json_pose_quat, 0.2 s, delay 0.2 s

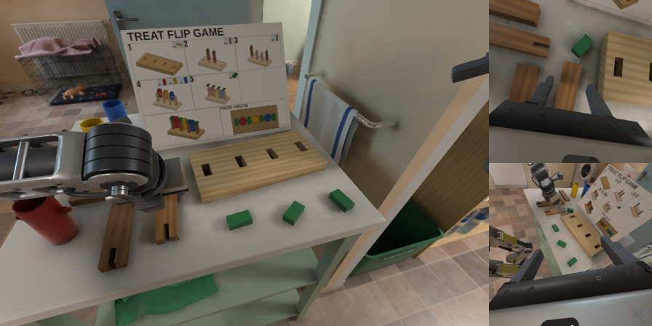R 310 -280 261, 39 76 -52, 89 -18 41, 110. L 418 130 44, 50 9 -86, 18 -98 0, 62. Base. Camera 124 -7 376, 74 -6 -67, -9 -100 0
{"right": {"position": [0.310, -0.280, 0.261], "rotation": [0.144, -0.608, -0.623, -0.471], "gripper": 0.110}, "left": {"position": [0.418, 0.130, 0.044], "rotation": [0.023, -0.961, -0.089, -0.261], "gripper": 0.062}, "base": [0.000, 0.000, 0.000]}

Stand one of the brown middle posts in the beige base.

{"left": {"position": [0.425, 0.131, 0.017], "rotation": [0.022, -0.961, -0.085, -0.261]}}
